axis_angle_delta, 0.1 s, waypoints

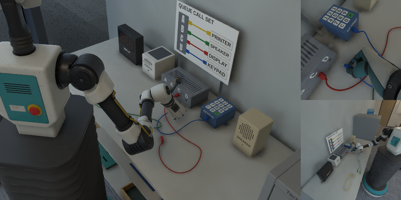R 406 -480 34, 68 7 -73, -42 -78 -46, 0, tips 15 35 124, 16 56 126, 7 45 63, -10 43 56, -22 42 51. Base. Camera -788 -500 1119, 75 10 -65, 13 -99 0

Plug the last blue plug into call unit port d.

position: 0.3 0.6 0.2; rotation: 0.84 -0.53 -0.16 15.9; gripper: 0.1; thumb: 0.3 1.9 -0.7; index: 0.4 -2.0 -0.8; ring: 0.0 0.0 0.0; little: 0.1 -0.1 0.0
base: 0.0 0.0 0.0
